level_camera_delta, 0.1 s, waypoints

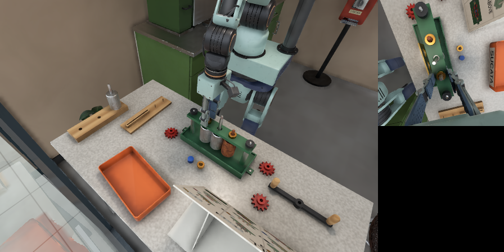R 85 517 507, -1 100 0, -64 -1 -77, 40. Base. Camera 671, 2 75 67, 100 -2 0

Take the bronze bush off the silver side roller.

R500500500500501500460 B499500500
